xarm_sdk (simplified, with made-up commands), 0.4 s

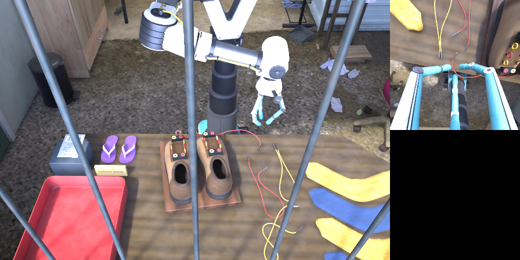R 447 47 950, 0 0 -100, -47 -88 0, 23, tips 0 -18 199, 16 9 200, -16 9 200. Base. Camera 1298 -305 1835, -69 8 -72, 14 99 -2
arm.set_servo_cartesian([446.8, 46.6, 950.5, 179.8, 0.2, -27.8])
arm.set_gripper_position(113)
arm.move_thumb(0.0, -17.8, 199.2)
arm.move_index(15.7, 9.0, 199.6)
arm.move_middle(-15.6, 9.1, 199.6)
base.move(0.0, 0.0, 0.0)

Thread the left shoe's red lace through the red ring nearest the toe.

arm.set_servo_cartesian([447.5, 46.5, 897.1, 179.7, 0.2, -27.8])
arm.set_gripper_position(0)
arm.move_thumb(0.0, -10.0, 197.8)
arm.move_index(7.4, 4.3, 197.0)
arm.move_middle(-7.3, 4.4, 197.0)
base.move(0.0, 0.1, 0.0)
